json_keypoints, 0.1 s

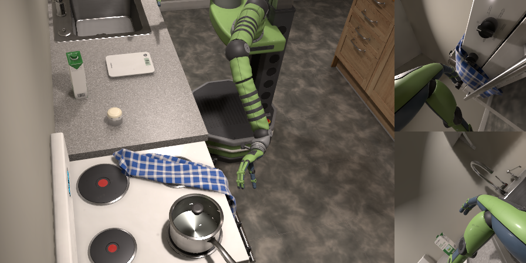R 562 -3 1104, 48 88 2, 85 -47 22, 118, tips 15 -28 141, 23 110 144, 6 110 144. L 337 1031 817, 22 76 -61, -66 -34 -67, 118, tips 15 27 141, 23 -110 144, 6 -111 144. Camera 905 1990 2214, -23 -66 -71, -96 26 7
{"right": {"points": [504.5, -107.9, 1101.5, 503.0, 29.9, 1088.2, 620.9, -35.0, 1119.1], "thumb": [15.1, -27.7, 140.8], "index": [23.2, 110.2, 143.8], "middle": [6.2, 110.4, 143.8]}, "left": {"points": [311.3, 939.6, 890.2, 291.4, 1007.5, 771.1, 382.8, 1055.0, 863.1], "thumb": [15.1, 27.4, 140.9], "index": [23.1, -110.3, 143.6], "middle": [6.3, -110.7, 143.9]}}

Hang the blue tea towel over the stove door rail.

{"right": {"points": [504.6, -107.9, 1101.4, 503.1, 29.9, 1088.1, 621.0, -35.0, 1119.0]}, "left": {"points": [299.9, 918.4, 948.3, 282.5, 980.2, 825.7, 370.2, 1033.7, 917.9], "thumb": [15.2, 28.4, 140.3], "index": [23.0, -110.1, 143.6], "middle": [6.3, -110.9, 143.8]}}
